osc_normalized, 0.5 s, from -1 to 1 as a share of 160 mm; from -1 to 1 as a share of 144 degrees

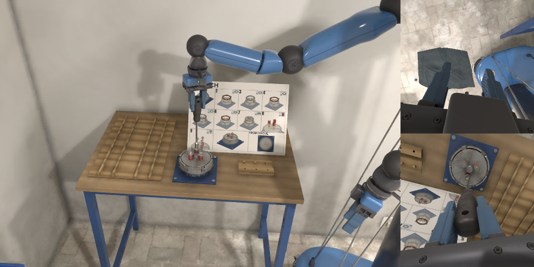R 713 -223 287, 0 -1 -100, 94 34 0, 31. L 286 215 144, 34 0 -94, -45 -88 -17, 50. Base. Camera 748 906 920, -3 -83 -56, -100 4 1

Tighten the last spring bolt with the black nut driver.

[0.019, 0.001, 0.002, 0.000, 0.001, -0.215, 0.54, 0.000, 0.000, 0.000, 0.000, 0.000, 0.000, -0.06, 0.000, 0.000, 0.000]
